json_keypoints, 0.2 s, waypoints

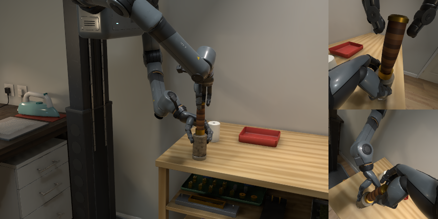R 471 -7 227, 0 -2 -100, -37 93 -1, 36, tips 17 20 123, 26 73 125, 6 72 124, -15 71 121. L 476 -6 81, 45 -54 -72, -76 -65 1, 46, tips 18 -16 123, 26 -78 125, 6 -80 124, -15 -74 121. Base. Camera 1064 -1260 601, -50 82 -28, 86 52 0
{"right": {"points": [472.0, -5.0, 346.5, 481.7, -32.9, 226.9, 461.2, 19.3, 226.2], "thumb": [17.2, 20.2, 123.4], "index": [25.9, 73.3, 125.2], "middle": [5.6, 72.1, 124.5], "ring": [-14.8, 71.4, 120.6]}, "left": {"points": [422.2, 58.4, 166.7, 450.5, -27.2, 80.9, 500.9, 15.4, 80.4], "thumb": [17.7, -16.3, 123.5], "index": [26.3, -77.6, 124.6], "middle": [5.6, -80.0, 124.2], "ring": [-15.0, -73.6, 120.8]}, "base": [0.0, 0.0, 0.000]}

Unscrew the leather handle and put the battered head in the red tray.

{"right": {"points": [471.8, -4.9, 347.8, 467.4, -32.5, 227.8, 474.6, 22.8, 227.8], "thumb": [17.0, 20.4, 123.4], "index": [25.9, 72.3, 124.2], "middle": [5.6, 72.3, 124.5], "ring": [-14.9, 72.2, 120.6]}, "left": {"points": [422.2, 58.6, 165.7, 456.2, -22.6, 80.2, 495.4, 10.5, 79.8], "thumb": [22.2, -63.1, 105.5], "index": [24.4, -50.5, 117.3], "middle": [5.6, -64.5, 120.4], "ring": [-15.0, -67.5, 119.8]}, "base": [0.1, 0.0, 0.000]}
